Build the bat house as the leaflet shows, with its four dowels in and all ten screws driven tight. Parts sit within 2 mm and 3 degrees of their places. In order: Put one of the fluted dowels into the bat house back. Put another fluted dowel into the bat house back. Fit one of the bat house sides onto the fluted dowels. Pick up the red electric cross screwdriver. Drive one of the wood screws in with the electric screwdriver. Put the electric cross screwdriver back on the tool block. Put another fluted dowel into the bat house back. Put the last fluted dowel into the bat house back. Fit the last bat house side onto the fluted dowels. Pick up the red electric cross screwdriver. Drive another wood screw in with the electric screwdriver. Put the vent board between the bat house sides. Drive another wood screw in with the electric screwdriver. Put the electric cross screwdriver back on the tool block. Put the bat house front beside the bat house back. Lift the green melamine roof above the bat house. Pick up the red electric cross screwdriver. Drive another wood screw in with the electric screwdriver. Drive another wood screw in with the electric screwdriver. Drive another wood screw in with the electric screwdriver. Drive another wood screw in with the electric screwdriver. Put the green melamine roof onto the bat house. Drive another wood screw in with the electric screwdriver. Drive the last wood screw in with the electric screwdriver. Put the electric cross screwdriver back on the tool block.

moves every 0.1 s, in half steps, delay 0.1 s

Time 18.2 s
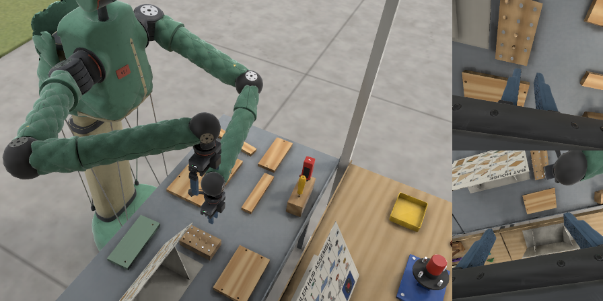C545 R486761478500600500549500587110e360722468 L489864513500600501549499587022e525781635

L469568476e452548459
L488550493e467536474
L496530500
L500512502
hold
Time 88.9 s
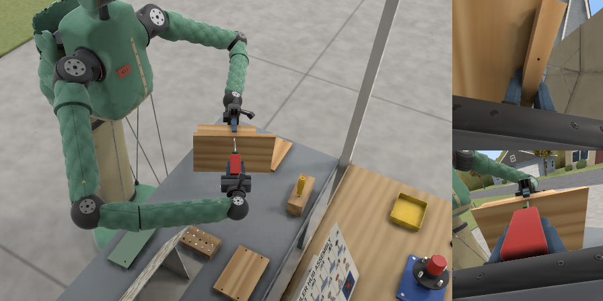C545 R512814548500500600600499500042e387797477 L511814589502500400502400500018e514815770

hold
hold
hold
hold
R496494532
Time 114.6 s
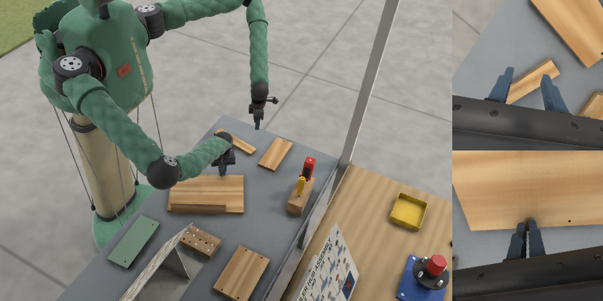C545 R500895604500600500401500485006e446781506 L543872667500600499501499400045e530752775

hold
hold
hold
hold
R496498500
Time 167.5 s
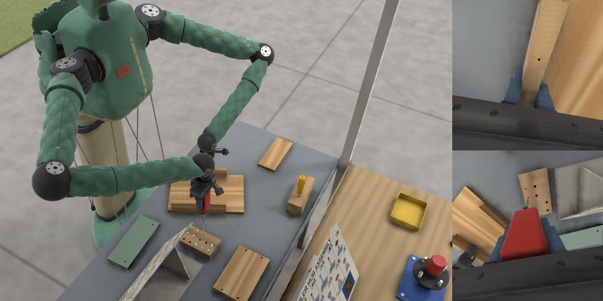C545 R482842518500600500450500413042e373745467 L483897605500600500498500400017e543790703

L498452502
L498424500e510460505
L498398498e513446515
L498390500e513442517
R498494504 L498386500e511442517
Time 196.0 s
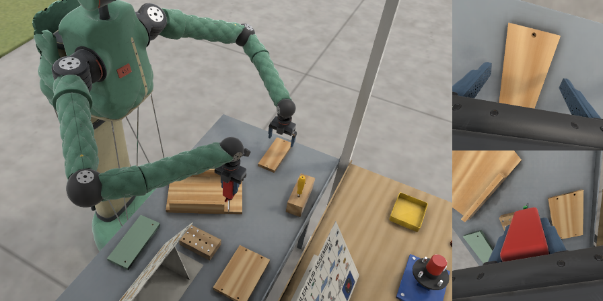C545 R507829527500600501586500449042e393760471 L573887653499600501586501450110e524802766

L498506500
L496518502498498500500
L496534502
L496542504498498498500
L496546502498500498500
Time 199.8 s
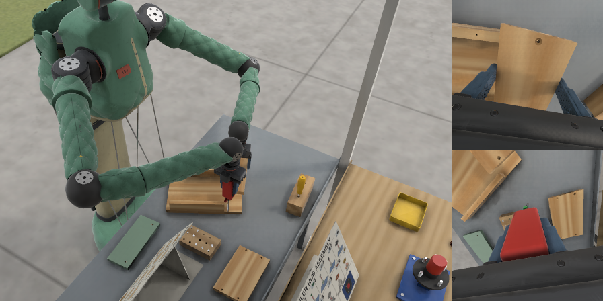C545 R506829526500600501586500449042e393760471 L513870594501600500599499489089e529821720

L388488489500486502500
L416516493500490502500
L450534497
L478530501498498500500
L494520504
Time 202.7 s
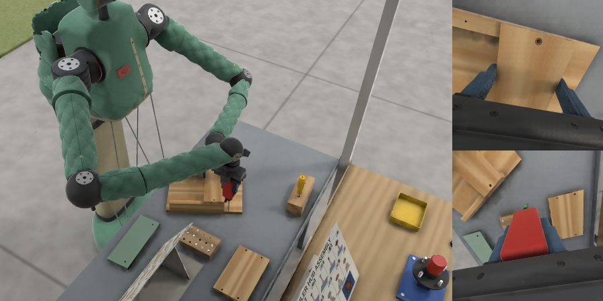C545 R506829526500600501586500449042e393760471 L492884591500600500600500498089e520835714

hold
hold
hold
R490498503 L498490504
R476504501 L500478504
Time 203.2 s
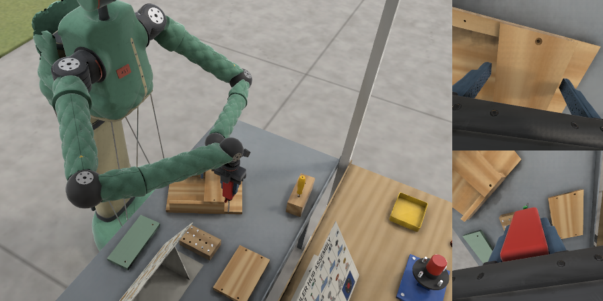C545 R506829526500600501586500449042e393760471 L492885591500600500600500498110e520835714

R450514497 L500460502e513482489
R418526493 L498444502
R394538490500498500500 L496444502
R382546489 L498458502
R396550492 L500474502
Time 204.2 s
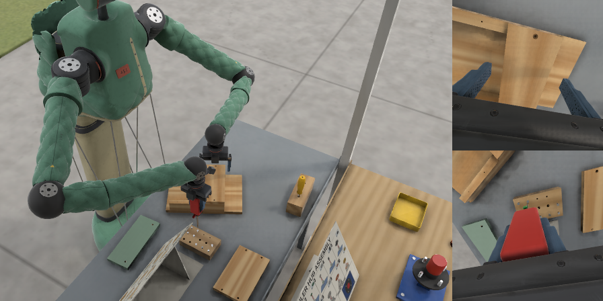C545 R475851522500600501587500450042e365767466 L492872591500600500600500499110e523830713

R498496502
hold
hold
R500504502
R500512502
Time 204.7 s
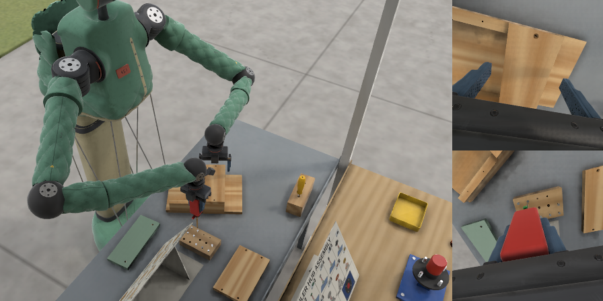C545 R474851522501600501586500450042e364767466 L492872591500600500600500498110e523830712

R498516502
R498514502
R498512502
R498510504
hold
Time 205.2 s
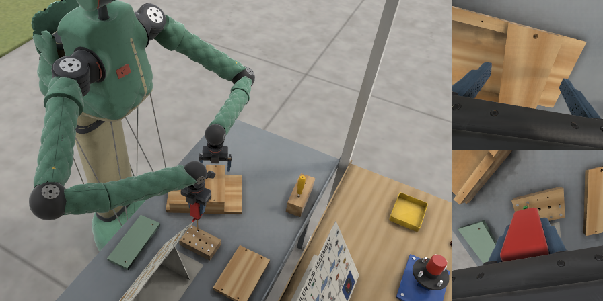C545 R475856522500600501587500450042e365769466 L492872591500600500600500499110e523830712

hold
hold
hold
hold
hold
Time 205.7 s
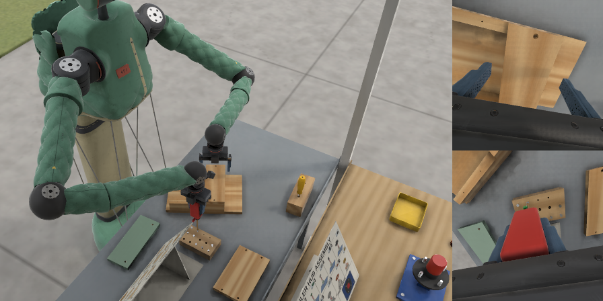C545 R474856522500600501587500450042e365769466 L492872591500600500600500498110e523830712

R498488502 L514496507
R500470502 L533496514
R500444502 L565496526
R502428506 L590498535
R507424520500498500500e518474499 L614498545
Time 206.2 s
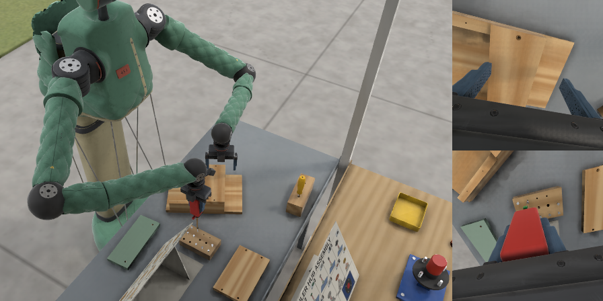C545 R474849522500600501586500450042e364768466 L501872594500600500600500498110e525828716

R518430539500494500500e536476500 L622496545
R534434568500490500500e570484506 L628496546
R549436593500488500500e601488514 L628498544
R558438608500486500500e617488519 L626498543
R558440608500484500500e617486523 L620498543
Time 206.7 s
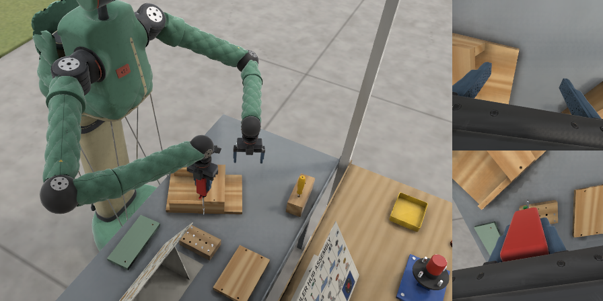C545 R482833537500600501590500456042e375762467 L533872605500600500600500498110e528819731

R545468589500486500500e601498526 L598496536
R532496570500490500500e583510525 L580494531
R514518539e547516515 L553496521
R503522514 L529498512
R496512500 L512496505
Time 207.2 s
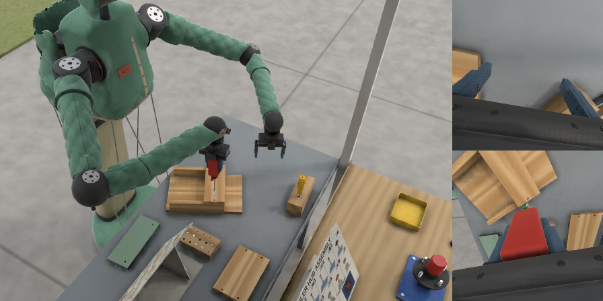C545 R492830555500600501593500464042e396761472 L555872613500600500600500498110e530813737

hold
hold
hold
hold
hold
R498496500 L498498498
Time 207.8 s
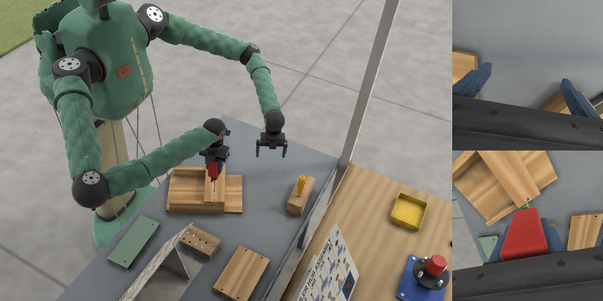C545 R491832555500600501593500464042e396762472 L556872614500600500600500499110e530812738

R496496498 L496498498
hold
hold
hold
hold
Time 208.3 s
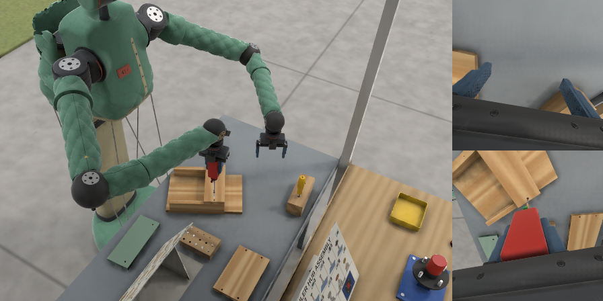C545 R491832554500600501593500464042e396762472 L556872613500600500600500498110e530813738

R498500500
R498504502
R498506502 L498496500
R498506502
R498508500
R498508502
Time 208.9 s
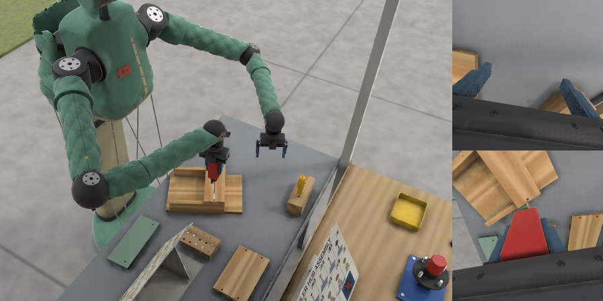C545 R491834554500600501593500464042e396763472 L556872613500600500600500498110e530813738

R498506502
R498506502
R498508500
R498508500
R498508502
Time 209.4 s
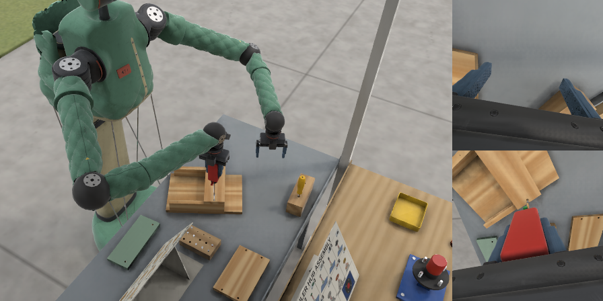C545 R491837554500600501593500464042e396765472 L556872613500600500600500498110e530813738

R498508502
R498508502
R498506500
R498506500
R498506502
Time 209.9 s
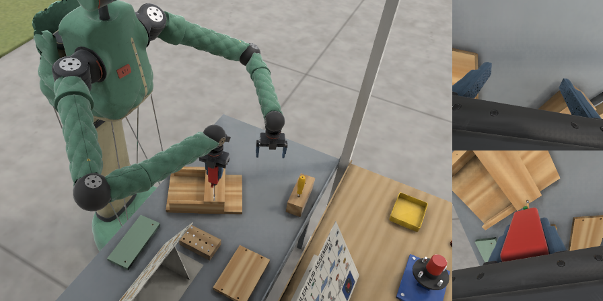C545 R491840554500600501593500464042e396766473 L556872613500600500600500498110e530813738

R498508502
R498496500
hold
R498496500
hold
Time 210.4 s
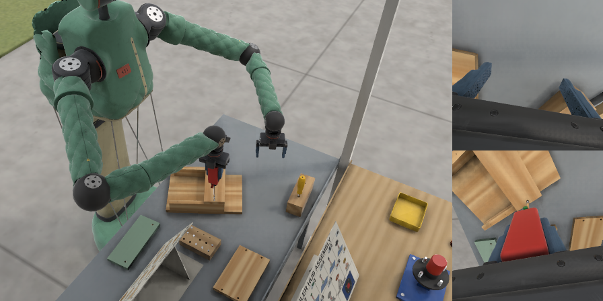C545 R491841554500600501593500464042e396767473 L556872613500600500600500498110e530813737

hold
hold
hold
R498502502
R498508502
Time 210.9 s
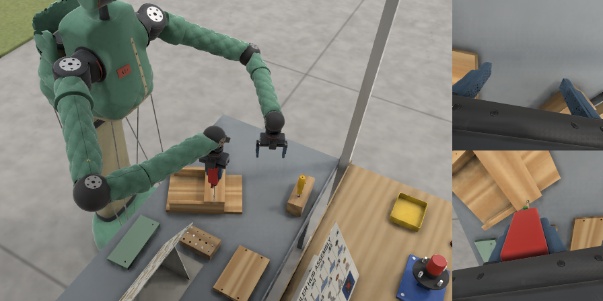C545 R491841554500600501593500464042e396767473 L556872613500600500600500498110e530813738

R498514500
R498520500
R498526500
R496528500
R496530500
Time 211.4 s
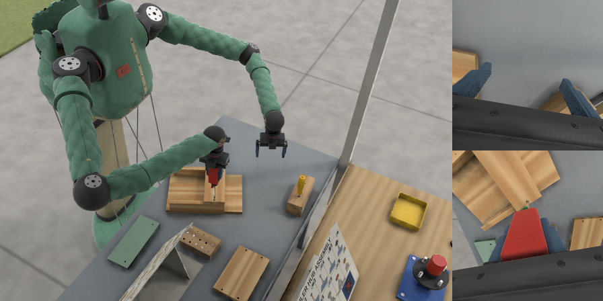C545 R492841554500600501593500464042e397767473 L555872613500600500600500498110e530813737

R496532500
hold
R496532500
hold
hold
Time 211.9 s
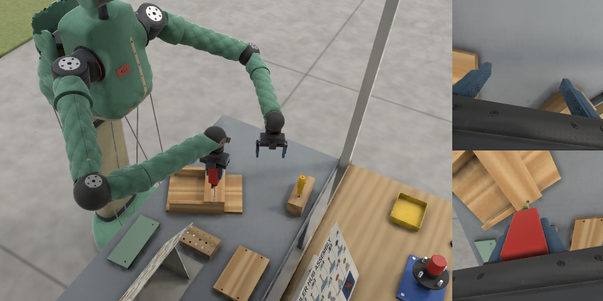C545 R492841554499600501594501465042e397767473 L556873613500600500600500498110e530813737

hold
R496532500
hold
hold
hold
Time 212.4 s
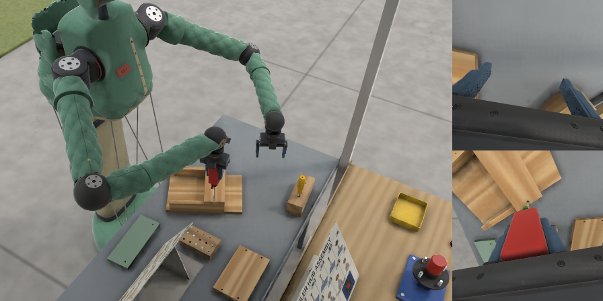C545 R492842554499600501594501465042e397768473 L556872613500600500600500498110e530813737

hold
hold
hold
hold
R496528500
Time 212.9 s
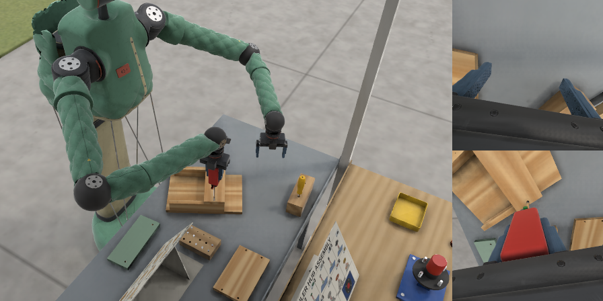C545 R492842554499600501594501465042e397768473 L556872613500600500600500498110e530813737

R496530500
hold
R496530500
R496530500
R496530500
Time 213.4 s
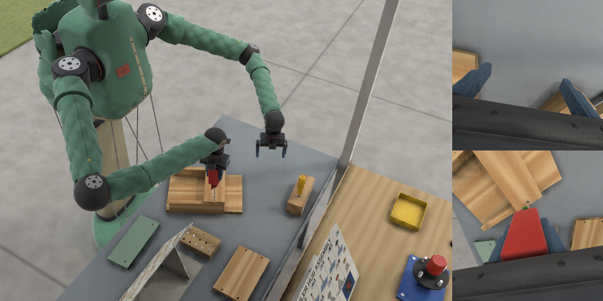C545 R492843554499600501594501465042e397768473 L556872613500600500600500498110e530813737

R496532500
hold
hold
R496532500
hold
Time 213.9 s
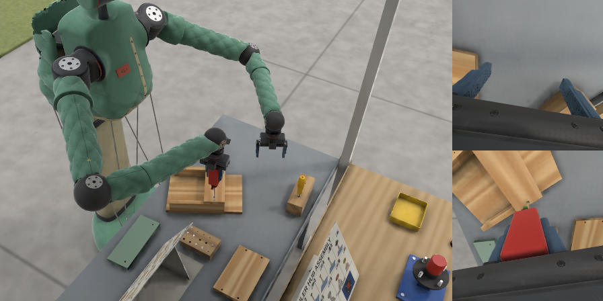C545 R492843554499600501594501465042e397768473 L556872613500600500600500498110e530813737

R496532500
hold
R496532500
hold
R496532500
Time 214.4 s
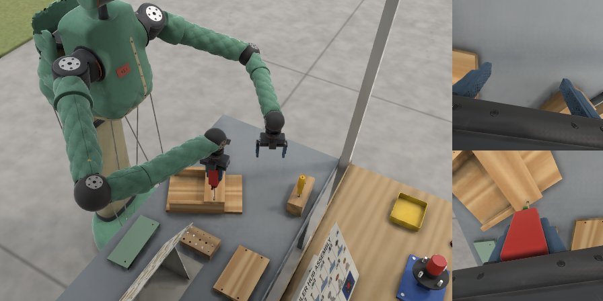C545 R492844554499600501594501465042e397769473 L556872613500600500600500498110e530813737

hold
R496532500
hold
R496532500
hold
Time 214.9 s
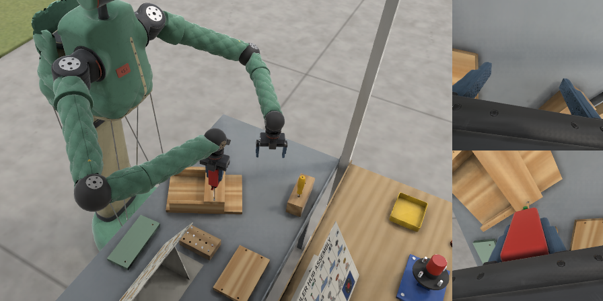C545 R492844554499600501594501465042e397769473 L556872613500600500600500498110e530813737

hold
hold
hold
hold
hold
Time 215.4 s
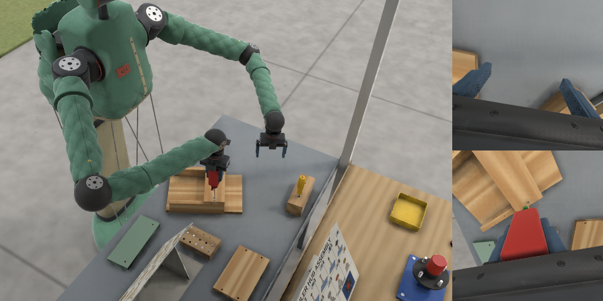C545 R492845554499600501594501466042e397769473 L556872613500600500600500498110e530813737

R496530500
hold
R496530500
R496532500
hold
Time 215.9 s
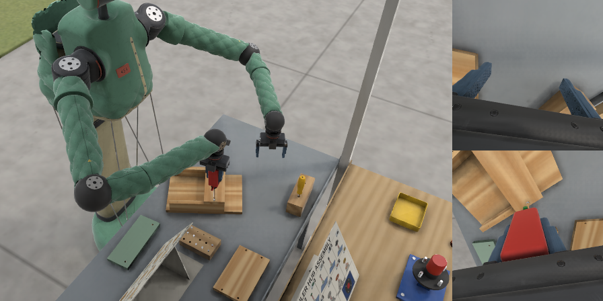C545 R492845554499600501594501466042e397769473 L556872613500600500600500498110e530813737

hold
hold
R496532500
hold
hold
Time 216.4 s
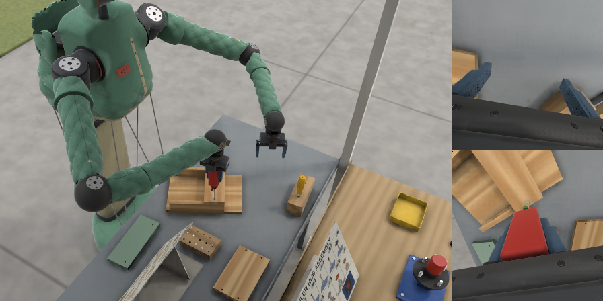C545 R492845554499600501594501466042e397769473 L556872613500600500600500498110e530813737

hold
R496530500
R496532500
hold
hold
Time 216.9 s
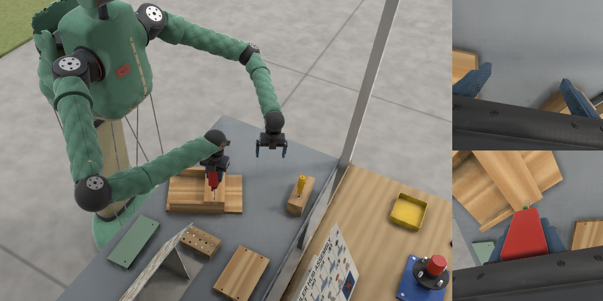C545 R492846554499600501594501466042e397770473 L556872613500600500600500498110e530813737

hold
R496518500
R496502500
R496472500
R492446496
R470448472498506498500
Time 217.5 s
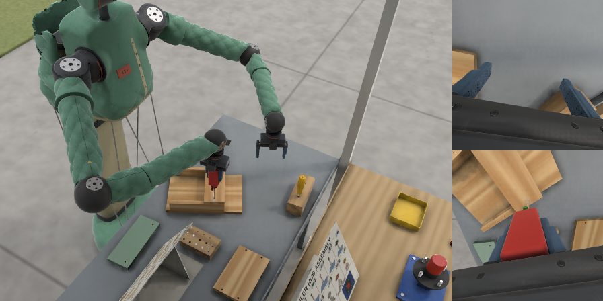C545 R492843554500600501593501464042e396769473 L556873613500600500600500498110e530813737

R443472445498510498500
R426498422500516498500e403492476
R421514411500518500500e397496480
R423524411500516500500e395500484
R431530418500514500500e404506490
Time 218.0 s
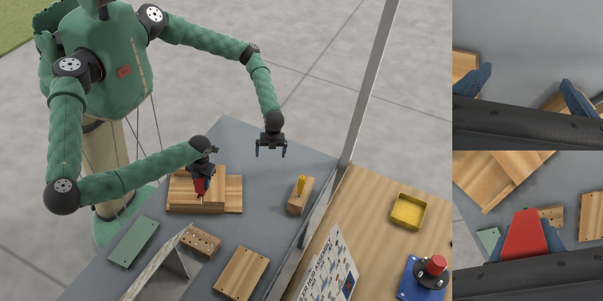C545 R477840537501600501589499454042e376765467 L555872613500600500600500498110e530812738

R451538443500510500500e438512496
R470544468498508500500e472516500
R487538489e500514502
R496526498
R498512504
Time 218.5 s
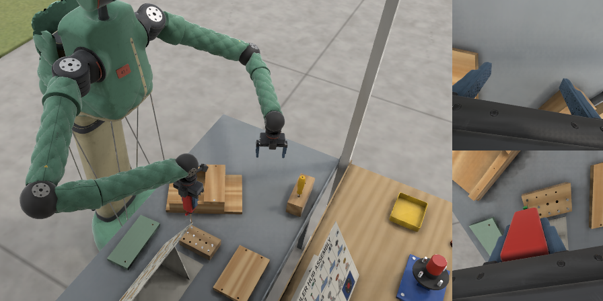C545 R468850525501600500585499448042e359767466 L556872613500600500600500499110e530812738

hold
R498494502500500500500
hold
R500496502
R502504504
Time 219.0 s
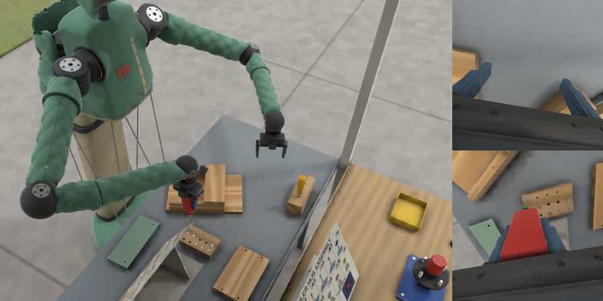C545 R467852525501600500585499448042e359767466 L555872613500600500600500498110e530812737

R502510506
R502514506
R500514504
R498512504
R498508504
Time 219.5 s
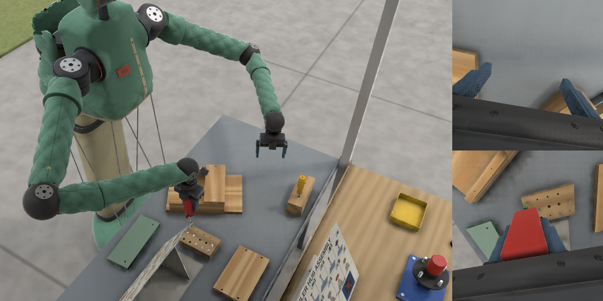C545 R468855526501600500585499448042e360769466 L556872613500600500600500498110e530812737

R498508504
hold
hold
hold
hold
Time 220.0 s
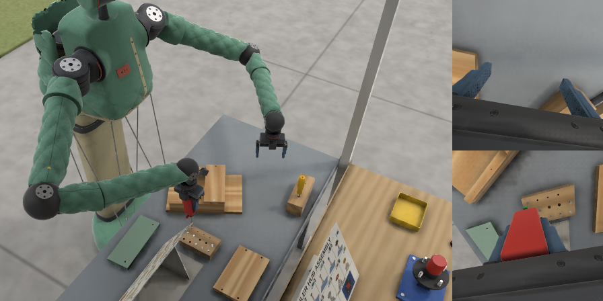C545 R468856526501600500585499448042e360769466 L556872613500600500600500498110e530813737

hold
hold
hold
R498488502
R498470502
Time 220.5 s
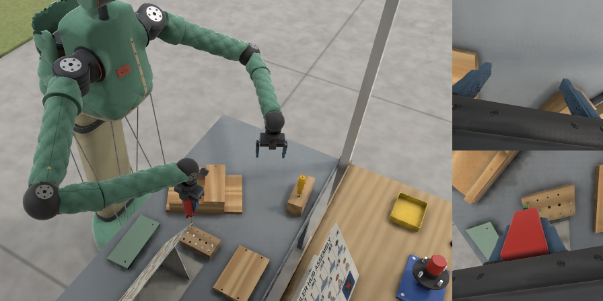C545 R468856526501600500585499448042e360769466 L555872613500600500600500498110e530813737

R498446502
R498432504
R498422504
R500418508e512472499
R508414527500494500500e526468498
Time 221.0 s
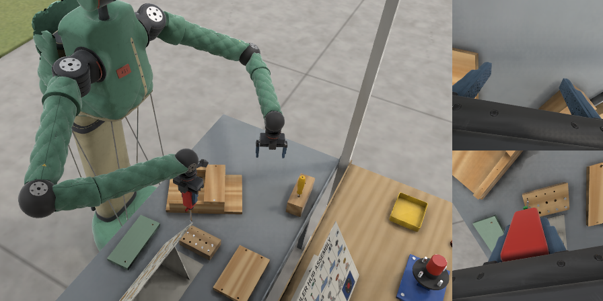C545 R468842526501600500585499448042e358765466 L555872613500600500600500498110e530812737

R517412551500490500500
R529438588500484502500
R537468618500478502500
R542486633500474502500e633506518
R542488635500474500500e639506528
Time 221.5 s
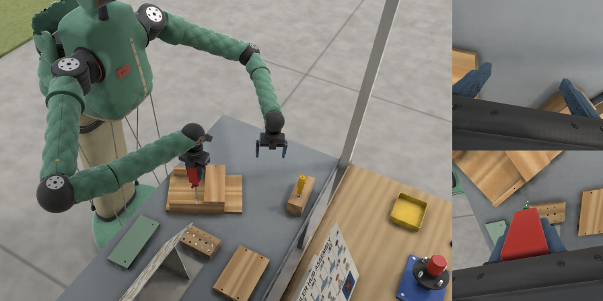C545 R474827546500600500591500459042e373760467 L556872613500600500600500499110e530813737

R540484635500474500500e638506534
R538484632500476500500e640504544
R538486634500474500500e641504552
R540486633502474500500e637510562
R540486633502474500500e632510568
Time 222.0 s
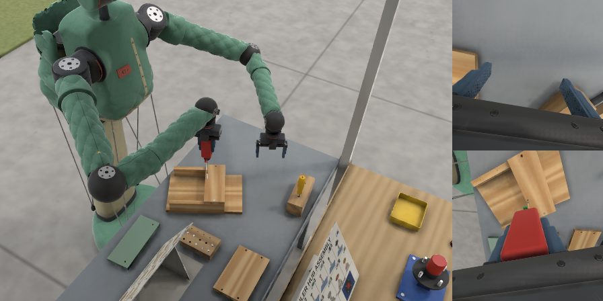C545 R485825580500600500598500482042e408760477 L556872613500600500600500498110e530813737

R537492620500478500500e618506567
R528512596500482498500
R516530563500488498500
R504536530502494500500
R498526508502498500500
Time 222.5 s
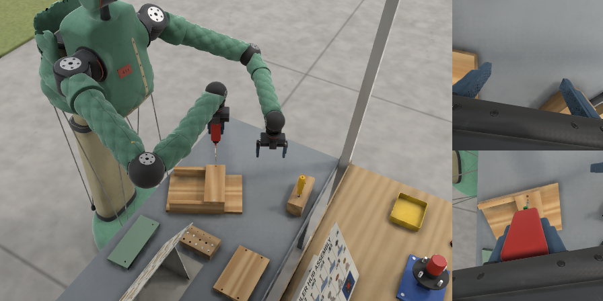C545 R492829605500600500600500498042e435763493 L556873613500600500600500498110e530813737

R496512498
hold
hold
hold
R498498498
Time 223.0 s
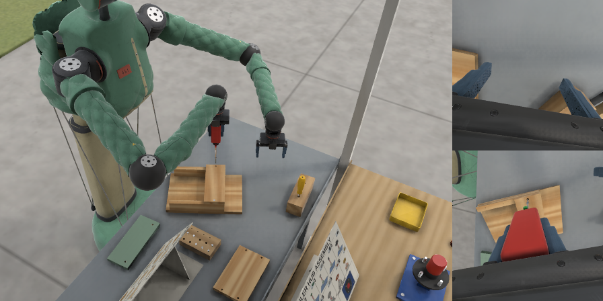C545 R492832605500600501600500498042e436766494 L556872613500600500600500498110e530813738

R498502496
R496504494
R496506496
R496508498
R498508502
